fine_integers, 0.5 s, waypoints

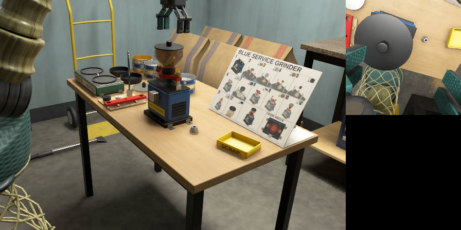R 722 -134 373, -5 -5 -100, -13 -99 5, 112. Base. Camera -152 -1059 611, 63 66 -41, 73 -68 2
72224,-13413,37284,30845,-1976,-789,11192,0,0,0

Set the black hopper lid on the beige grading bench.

72591,-9025,38258,31218,-2346,-89,11194,2,0,0
